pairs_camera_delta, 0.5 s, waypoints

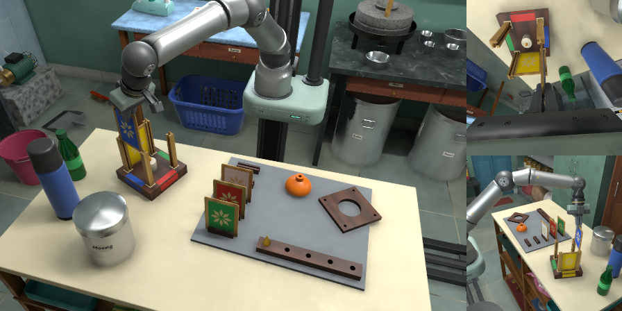R -287 -106 1011, -34 50 80, -61 53 -59, 3. Camera 884, 1 -74 -67

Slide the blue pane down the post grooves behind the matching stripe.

position x=+0 y=+51 z=+46 rotation rx=+0.5 ry=+0.1 rz=-0.1 grip=-3
